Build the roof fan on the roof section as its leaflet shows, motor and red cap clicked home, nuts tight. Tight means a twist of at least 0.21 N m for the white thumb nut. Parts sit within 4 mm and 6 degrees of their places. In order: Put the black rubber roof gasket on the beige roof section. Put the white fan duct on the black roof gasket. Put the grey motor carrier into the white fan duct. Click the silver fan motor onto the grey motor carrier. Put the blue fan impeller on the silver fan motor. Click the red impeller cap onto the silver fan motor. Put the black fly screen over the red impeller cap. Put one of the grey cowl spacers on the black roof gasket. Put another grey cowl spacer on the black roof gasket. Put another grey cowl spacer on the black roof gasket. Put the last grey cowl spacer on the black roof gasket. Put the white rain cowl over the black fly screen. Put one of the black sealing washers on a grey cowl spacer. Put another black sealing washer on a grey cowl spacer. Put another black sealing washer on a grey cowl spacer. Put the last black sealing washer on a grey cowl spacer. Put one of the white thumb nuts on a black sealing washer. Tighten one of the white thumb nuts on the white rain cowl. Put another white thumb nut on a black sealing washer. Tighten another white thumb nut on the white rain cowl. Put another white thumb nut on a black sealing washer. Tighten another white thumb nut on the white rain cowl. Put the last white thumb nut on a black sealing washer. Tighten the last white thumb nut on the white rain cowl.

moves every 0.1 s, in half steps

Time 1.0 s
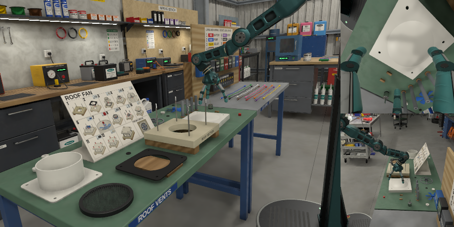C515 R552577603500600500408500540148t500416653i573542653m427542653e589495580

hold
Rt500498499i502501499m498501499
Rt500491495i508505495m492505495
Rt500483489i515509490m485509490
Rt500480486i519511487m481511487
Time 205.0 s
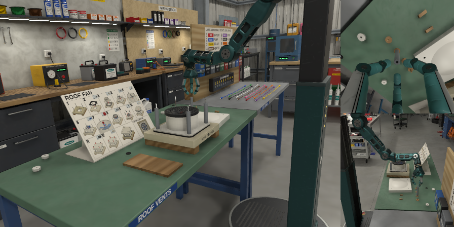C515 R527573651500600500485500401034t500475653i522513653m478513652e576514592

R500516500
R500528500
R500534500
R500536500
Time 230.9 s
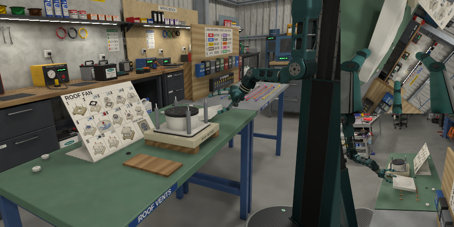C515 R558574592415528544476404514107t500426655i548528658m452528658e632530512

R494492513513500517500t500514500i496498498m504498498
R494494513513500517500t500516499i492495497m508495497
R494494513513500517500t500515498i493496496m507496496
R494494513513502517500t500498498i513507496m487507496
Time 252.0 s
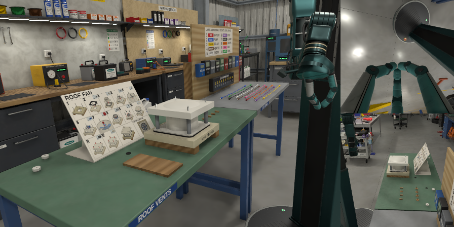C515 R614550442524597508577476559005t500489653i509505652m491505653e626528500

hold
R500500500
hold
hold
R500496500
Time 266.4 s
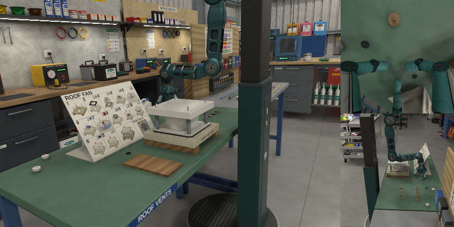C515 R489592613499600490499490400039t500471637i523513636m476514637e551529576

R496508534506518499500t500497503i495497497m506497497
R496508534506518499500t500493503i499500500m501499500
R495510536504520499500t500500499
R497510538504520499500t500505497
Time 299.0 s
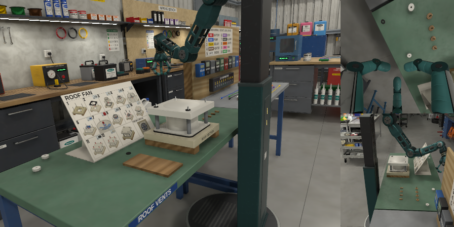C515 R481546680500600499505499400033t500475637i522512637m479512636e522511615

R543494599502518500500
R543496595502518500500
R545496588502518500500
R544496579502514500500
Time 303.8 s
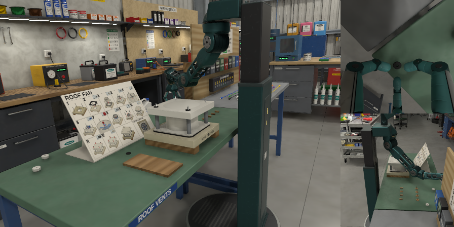C515 R496604710500600500485500401033t500475637i522512637m479512636e524550634

R500530500
R500524500
R500514500
hold
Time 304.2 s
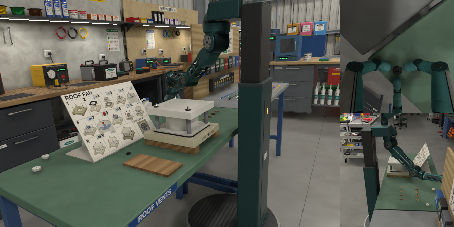C515 R496608710500600500485500401033t500475636i522512636m479512636e524550634

hold
Rt500504500i498499500m502499500
Rt500509500i493496500m507496500
Rt500512500i490494500m510494500
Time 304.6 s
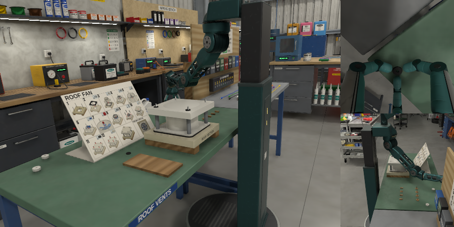C515 R496608710500600500485500401024t500481636i518510636m482510636e524551634

Rt500499500i499499500m501499500
Rt500501499i497498498m503498498
Rt500501498i497498497m503498497
hold
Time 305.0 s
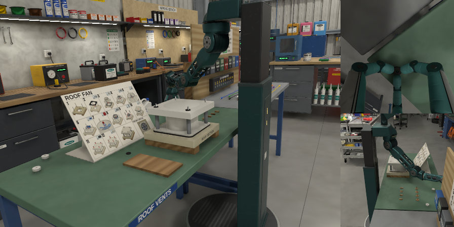C515 R497609710500600500485500401017t500483635i514508635m486508635e524551634

hold
hold
R500482500
R497462495
R487458471500494500500t500502499m503498498
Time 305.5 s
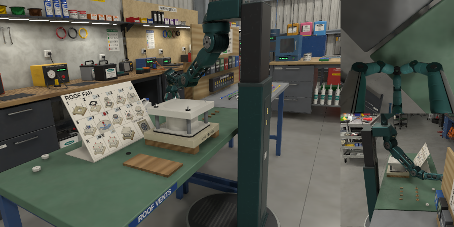C515 R496604709500600500486500401016t500483635i514508635m486508635e524551634

R477466439500488498500t500503499i496498498m505497498
R468476417500484498500i495497497m505497497
R462482408500482500500t500504498i494497497m506497497
R460486405500480500500
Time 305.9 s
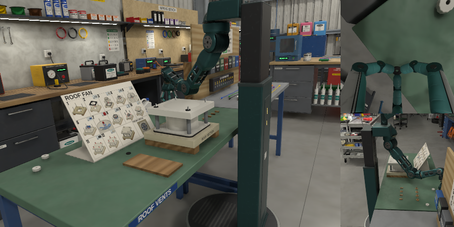C515 R489598691500600501498501400016t500484636i514508635m486508636e523561623

R460486405498478500500
R460486405498478500500
R460486405498478500500m506497496
R460486405498476500500
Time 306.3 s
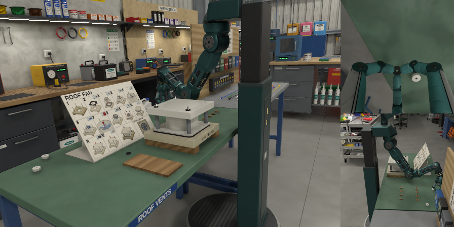C515 R480595670500600501515501401016t500484636i514508636m486508636e522568611

R460486405498474500500
R460486405498474500500
R462486408498474500500
R463486414498476500500
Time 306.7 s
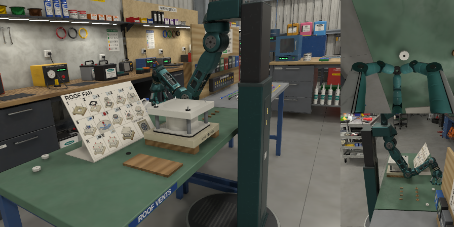C515 R472592650500600501534501406016t500484636i514508636m486508636e521572601

R468488421498478500500
R476492441498482500500
R485494461500488500500
R491498480500494500500
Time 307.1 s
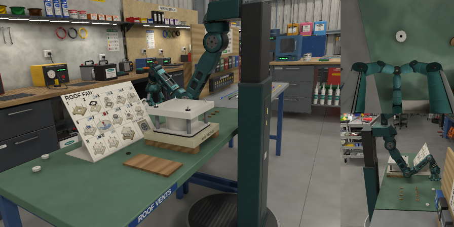C515 R467590638500600501545501411016t500484636i514508636m486508636e520573595

hold
hold
R500498502498500502500
hold
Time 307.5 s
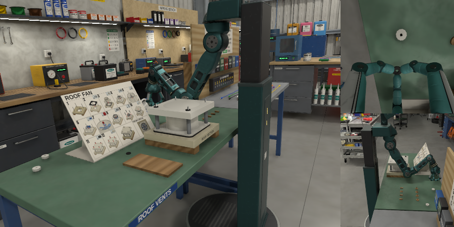C515 R467590638500600500545500411016t500484636i514508636m486508636e520573595

R500500500500500500500
R500500500
R500494500e500494500
R500480500e500480500
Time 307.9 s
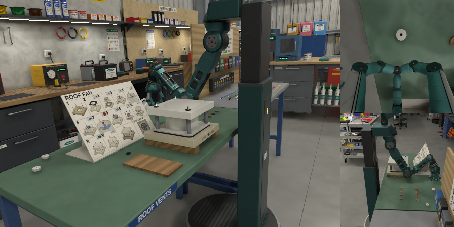C515 R467589638500600500545500411016t500484636i514508636m486508636e519573595

R500468500e500466500
R500456500e500460500
R500448500e495456503
R500452500e498458502
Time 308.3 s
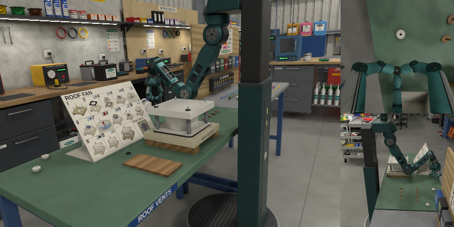C515 R467579638500600501545501411016t500484636i514508636m486508636e519564596

R500456500e500458500
R502460500e500458500
R500460500e500460500
R500460500e500460500
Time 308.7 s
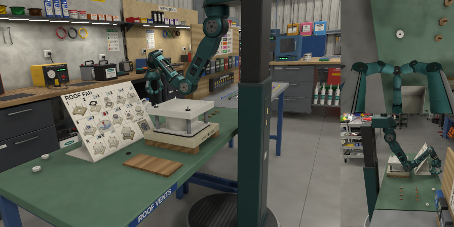C515 R467571638500600500545500411016t500484636i514508636m486508636e519555596

R500458500e500460500
R500462500e500460498
R500460500e500460498
R500458500e500460500
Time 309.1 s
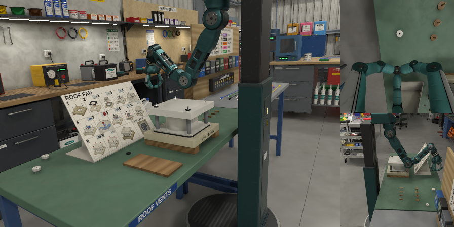C515 R467561638500600500545500411016t500484636i514508636m486508636e519546596

R500462500e500460500
R500470500e505464497
R500484500e507474495
hold
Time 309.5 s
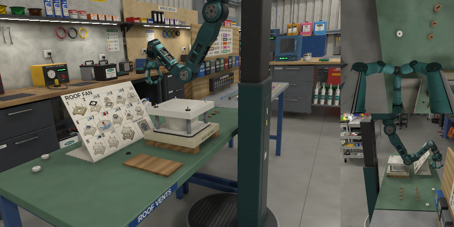C515 R467555638500600500545500411016t500484636i514508636m486508636e519538595

hold
R500498500
hold
hold
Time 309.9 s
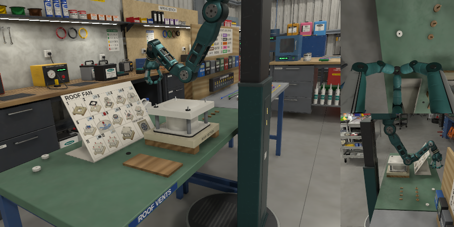C515 R467555638500600500545500411016t500484636i514508636m486508636e520538595

B498500500
B489500500
B476500500
B463500500
